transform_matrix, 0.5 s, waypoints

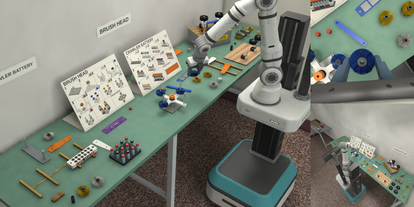R 211 -371 157, -18 -30 -94, -87 49 1, 51. Base. Camera 1761 606 1239, -63 -51 -58, -63 78 0
matrix: -0.460 -0.870 -0.178 0.211 -0.817 0.493 -0.299 -0.371 0.348 0.008 -0.937 0.157; gripper: 0.051
base: 0.000 0.000 0.000

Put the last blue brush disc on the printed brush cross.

matrix: -0.244 -0.965 -0.093 0.363 -0.908 0.261 -0.326 -0.320 0.339 0.005 -0.941 0.145; gripper: 0.047
